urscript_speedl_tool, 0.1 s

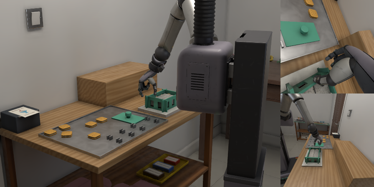R 32 529 1685, 18 98 -4, -96 18 19, 32, tips 12 9 105, 12 69 106, 6 36 62, -8 34 55. Base. Camera 1421, 0 30 95, 100 1 0

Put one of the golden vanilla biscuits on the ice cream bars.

speedl(in_tool([0.087, 0.134, 0.014, -0.13, -0.11, -0.68]), a=5)
rq_move(155)
set_thumb([0.000, 0.000, 0.000])
set_index([0.000, 0.000, 0.000])
set_middle([0.000, 0.000, 0.000])
set_ring([0.000, 0.000, 0.000])
set_base([0.000, 0.000, 0.00])
